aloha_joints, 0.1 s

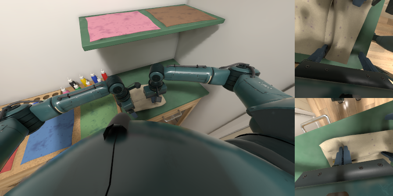R joints 65 37 -84 107 68 -87 63, 412 -127 829, 1 1 -100, -11 99 0, 2. L joints 60 24 -82 102 66 -79 -4, 393 2 818, -1 -22 -98, -99 -17 4, 98. Torso joints 391. Base. Head -13 54. Camera 100 -16 1309, 57 -13 -81, -22 -97 0
[1.051, 0.411, -1.425, 1.778, 1.153, -1.384, -0.078, 0.89, 1.138, 0.651, -1.463, 1.865, 1.190, -1.510, 1.096, 0.02, 0.391, 0.000, 0.000, 0.000, -0.226, 0.945]

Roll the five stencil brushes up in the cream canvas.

[1.048, 0.410, -1.425, 1.772, 1.160, -1.384, -0.082, 0.89, 1.144, 0.645, -1.460, 1.865, 1.195, -1.520, 1.101, 0.03, 0.390, 0.000, 0.000, 0.000, -0.226, 0.945]
